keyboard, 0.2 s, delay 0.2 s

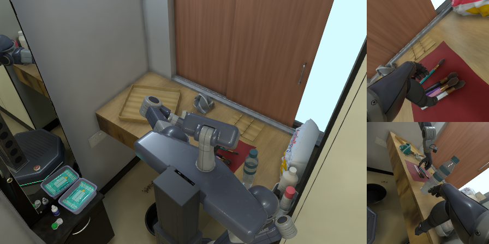R 324 1333 744, -6 95 30, -19 -31 93, 96, tips 15 -12 123, 21 106 124, 4 106 125, -13 107 122, -28 104 102. L 174 1379 1124, 0 100 0, -62 0 -79, 66, tips 15 -7 124, 21 -87 125, 4 -88 125, -13 -88 122, -28 -90 109. Base. Camera 2235, -1 72 70, 100 1 0

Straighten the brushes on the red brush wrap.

L> d5 f2 w10 q3 x19 thumb 0 -11 0 index 0 11 0 middle 0 10 0 ring 0 10 0 little 0 10 0
